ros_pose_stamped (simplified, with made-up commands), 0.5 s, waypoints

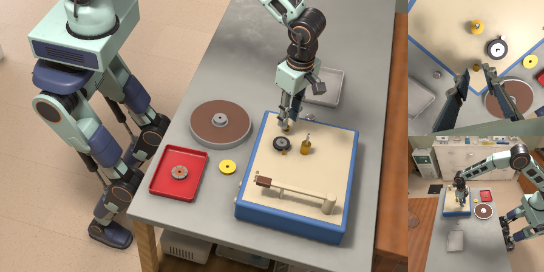R 624 -100 904, 0 -1 -100, -50 -87 0, 32. Base. Camera 667 -1010 1822, -19 64 -75, 95 30 1
pose: {position: {x: 0.6237, y: -0.0997, z: 0.9044}, orientation: {x: 0.966, y: -0.259, z: 0.002, w: 0.003}}
gripper: {position: 0.0318}
base: {forward: 0.0000, left: 0.0000, turn_left: 0.000}

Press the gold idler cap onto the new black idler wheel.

pose: {position: {x: 0.6235, y: -0.1000, z: 0.8850}, orientation: {x: 0.966, y: -0.259, z: 0.004, w: 0.002}}
base: {forward: -0.0004, left: -0.0001, turn_left: 0.000}
